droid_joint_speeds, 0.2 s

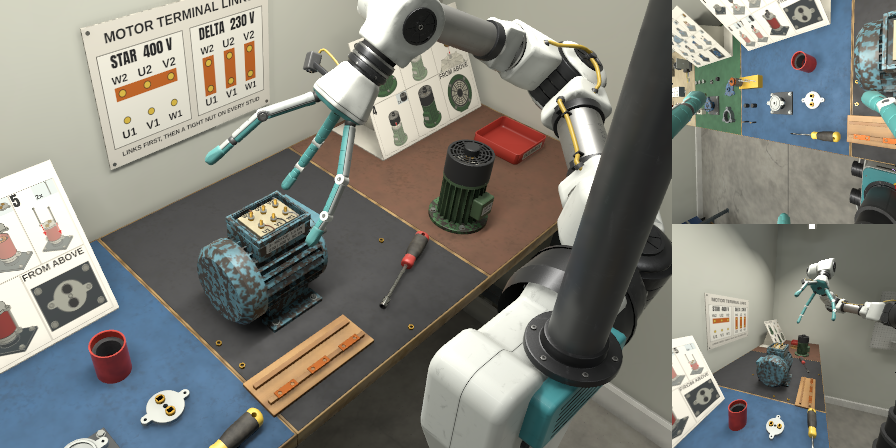R joints 101 51 -68 115 -68 73 11, 433 8 395, 16 63 -76, -47 -63 -62, 175, tips 0 -96 200, 83 48 200, -83 48 200. Torso joints 332. Base. Camera -134 443 947, 54 -54 -65, -67 -74 5

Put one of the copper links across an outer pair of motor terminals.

[0.36, -0.07, -0.31, 0.03, -0.58, 0.46, -0.49, 0.00, 0.000, 0.000, 0.000, 0.000, 0.000, 0.000, 0.000, 0.000, 0.000, -0.005, 0.000, 0.000, 0.00]
